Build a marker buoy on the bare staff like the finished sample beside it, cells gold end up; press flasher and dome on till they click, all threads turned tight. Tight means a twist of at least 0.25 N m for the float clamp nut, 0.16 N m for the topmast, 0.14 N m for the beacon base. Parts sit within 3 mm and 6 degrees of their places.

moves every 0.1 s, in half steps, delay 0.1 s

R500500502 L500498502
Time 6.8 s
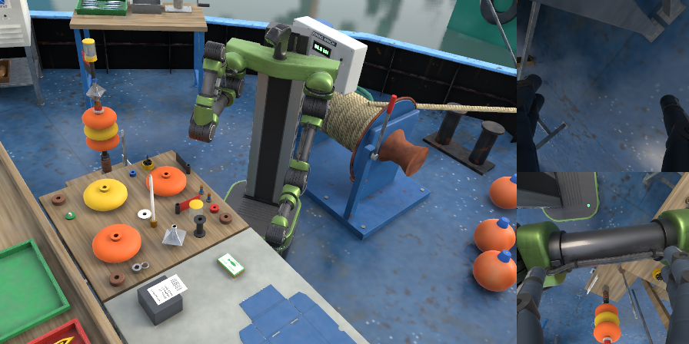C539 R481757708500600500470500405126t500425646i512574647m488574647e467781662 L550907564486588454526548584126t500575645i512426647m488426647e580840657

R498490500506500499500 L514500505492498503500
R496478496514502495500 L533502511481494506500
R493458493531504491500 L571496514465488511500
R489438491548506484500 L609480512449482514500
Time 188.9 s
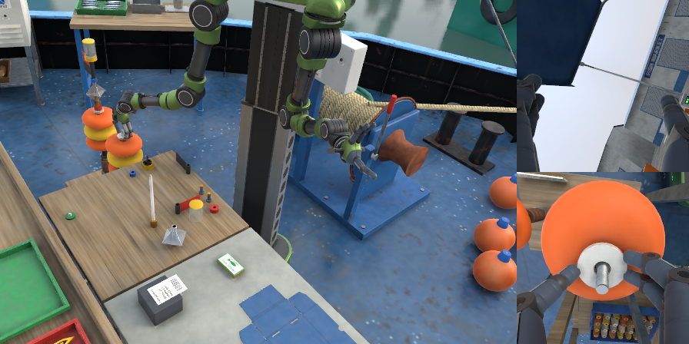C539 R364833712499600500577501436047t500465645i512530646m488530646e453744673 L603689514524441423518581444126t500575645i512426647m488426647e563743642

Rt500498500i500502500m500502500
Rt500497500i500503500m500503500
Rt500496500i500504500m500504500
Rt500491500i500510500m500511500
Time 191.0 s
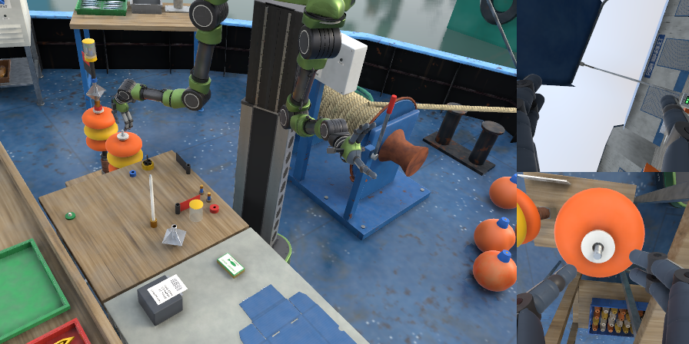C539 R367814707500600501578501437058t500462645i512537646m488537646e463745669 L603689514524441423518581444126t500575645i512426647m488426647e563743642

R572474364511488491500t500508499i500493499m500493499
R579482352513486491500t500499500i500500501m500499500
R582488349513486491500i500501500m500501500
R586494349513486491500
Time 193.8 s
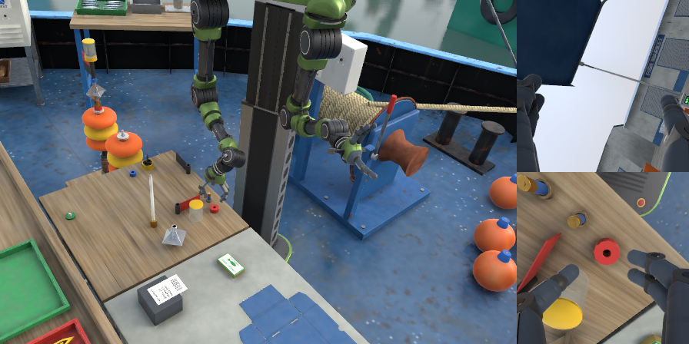C539 R486827602499600501599501489053t500465645i512535646m488535646e467745674 L604689513524442423518581444126t500575645i512426647m488426647e563743642

R502502500
hold
R500500500
R500502500
R500514500
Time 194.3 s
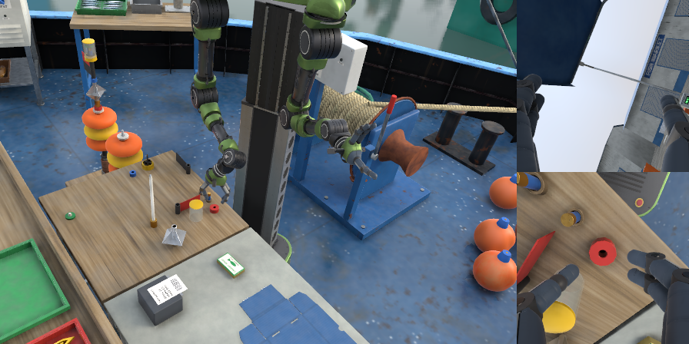C539 R486828602500600500600500491053t500465645i512535646m488535646e467745673 L604689514524442423518581444126t500575645i512426647m488426647e563743642

R498526500
R498538500
R498544500
R500546500
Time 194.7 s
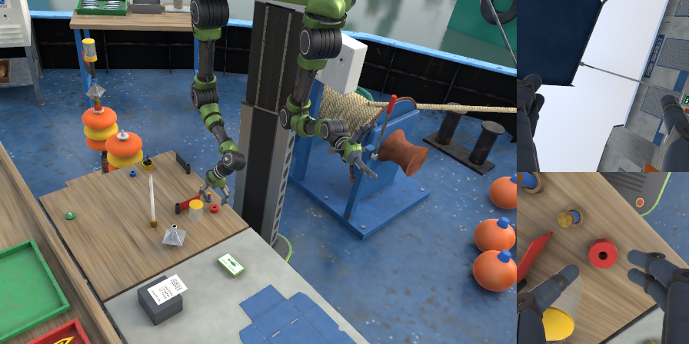C539 R486832602500600500600500491053t500465645i512535646m488535646e468745672 L604689514524442423518581444126t500575645i512426647m488426647e563743642

R500544500
R500536500
R500530502
R500524502
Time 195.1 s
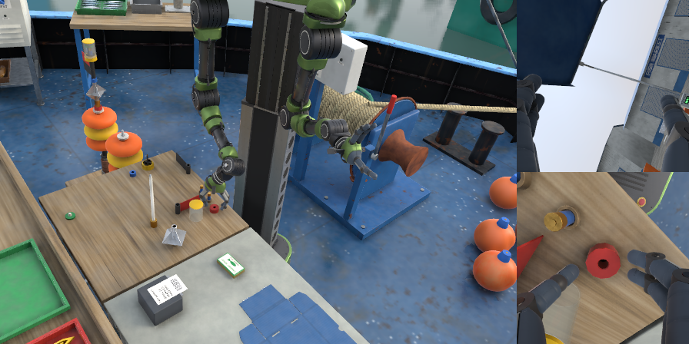C539 R486838601500600500600500491053t500465645i512535646m488535646e469746669 L604689514524442423518581444126t500575645i512426647m488426647e563743642

R500522502
hold
hold
R500502502
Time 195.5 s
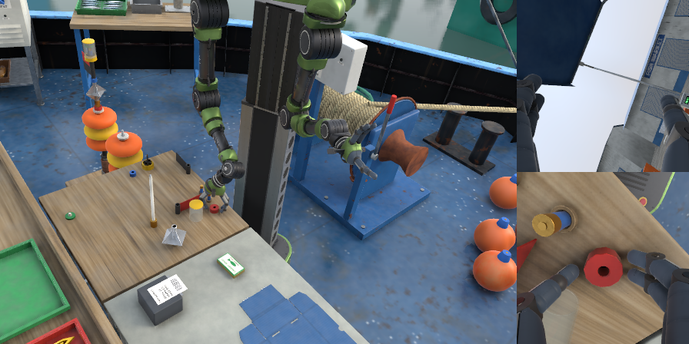C539 R486842601500600500600500491053t500465645i512535646m488535646e470746668 L604689514524442423518581444126t500575645i512426647m488426647e563743642

Rt500504500i500496500m500496500
Ri500495500m500495500
Rt500505500
Rt500504500i500495500m500495500
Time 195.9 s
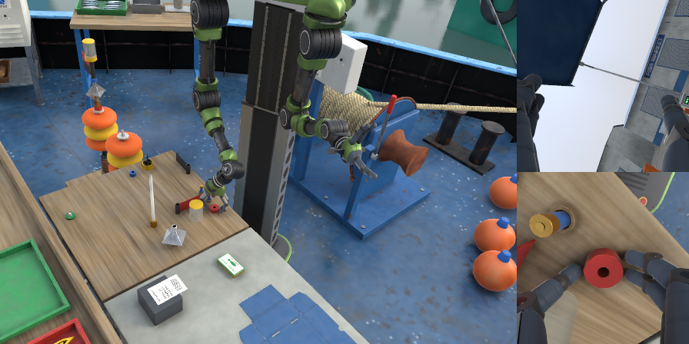C539 R486842601500600500600500491045t500469645i512531646m488531646e470746668 L604689514524442423518581444126t500575645i512426647m488426647e563743642

Rt500504500i500495500m500496500
Rt500504500i500495500m500495500
Rt500504500i500495500m500496500
Rt500504500i500495500m500496500
Rt500499500i500501500m500496500
Ri500501500m500496500
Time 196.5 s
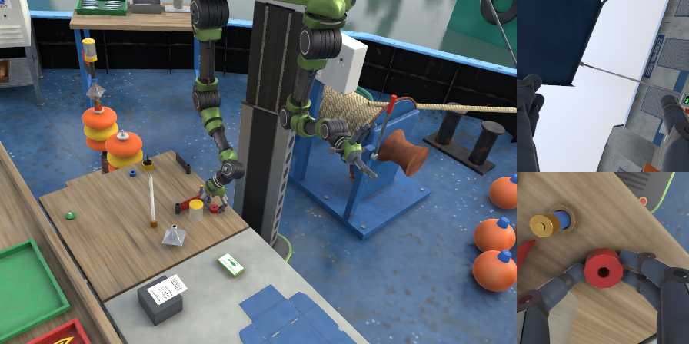C539 R486842601500600500600500491036t500473645i512526647m488526646e470746668 L604689514524442423518581444126t500575645i512426647m488426647e563743642

Rt500504499i500496499m500498499
Rt500512497i500491498m500495498
Ri500492498
Rt500511497i500492498m500493498
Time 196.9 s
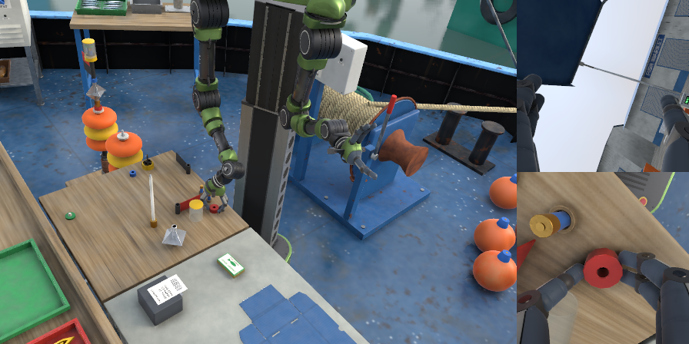C539 R486842601500600500600500491034t500473645i512525646m488524646e470746668 L604689514524442423518581444126t500575645i512426647m488426647e563743642

Ri500491498m500492498
hold
Rt500511497i500490497
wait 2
R500484502
R500468502500502500500m500491498
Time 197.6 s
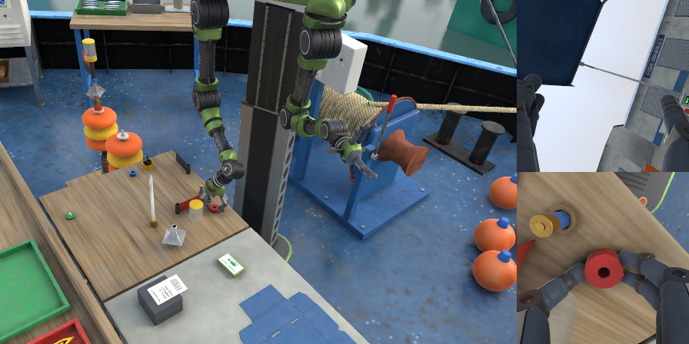C539 R486842601500600500600500491033t500474645i512525646m488524646e470746668 L604689514524442423518581444126t500575645i512426647m488426647e563743642

R496446504500510500500t500512497
R489430509500518500500i500489498
R474414520500526500500
R457406532500528500500
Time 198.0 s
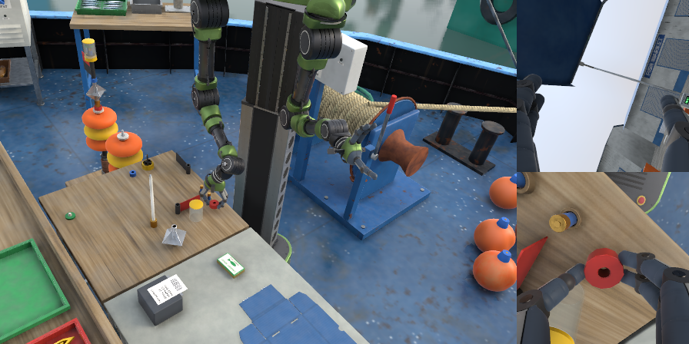C539 R485833602500600500599500484033t500475645i512525647m488524646e468745672 L604689514524442423518581444126t500575645i512426647m488426647e563743642

R431408550500526500500t500514496i500488496m500489497
R406418564500520500500i500487496
R381436572500518502500
R363452574500516502500t500515495
